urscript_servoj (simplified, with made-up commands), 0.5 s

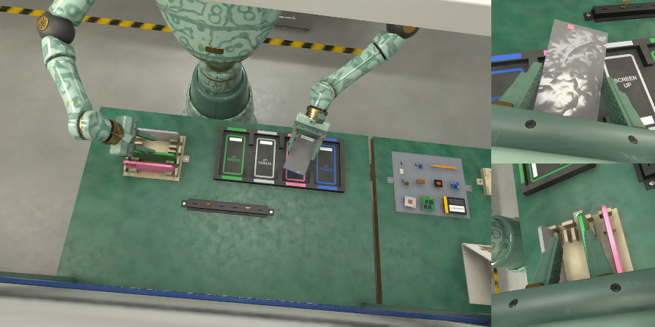R joints 55 39 -64 78 -102 86 -87, 473 -148 146, -16 64 -75, 98 2 -19, 28. L joints 30 75 -81 116 -20 -40 -74, 402 333 89, 79 -16 -60, -28 -95 -11, 74. Torso joints 419. Base. Camera 862 115 1131, -35 3 -94, -12 99 8
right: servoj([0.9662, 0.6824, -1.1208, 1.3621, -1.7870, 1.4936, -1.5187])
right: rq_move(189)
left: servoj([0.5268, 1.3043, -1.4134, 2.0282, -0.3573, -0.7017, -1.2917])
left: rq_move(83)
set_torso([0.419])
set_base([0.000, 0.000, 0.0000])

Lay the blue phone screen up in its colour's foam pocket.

right: servoj([0.8574, 0.7853, -1.0314, 1.4077, -1.7060, 1.3611, -1.6982])
left: servoj([0.5522, 1.3724, -1.3982, 1.8903, -0.0860, -0.6119, -1.2620])
left: rq_move(106)
set_base([0.000, 0.000, 0.0001])
